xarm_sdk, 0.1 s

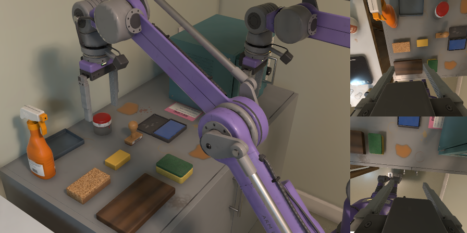R 325 -252 214, 3 0 -100, 0 -100 0, 80. L 565 87 259, 0 0 -100, 0 -100 0, 80. Camera -63 677 782, 48 -69 -54, -82 -58 2
right.set_servo_cartesian([324.7, -252.1, 214.0, -179.8, -1.9, 0.0])
right.set_gripper_position(850)
left.set_servo_cartesian([565.3, 86.9, 259.0, -180.0, 0.0, 0.0])
left.set_gripper_position(850)

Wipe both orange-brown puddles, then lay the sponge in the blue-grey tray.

right.set_servo_cartesian([339.1, -222.8, 191.9, -179.9, -7.7, 0.0])
left.set_servo_cartesian([564.6, 107.4, 259.0, -180.0, 0.0, 0.0])
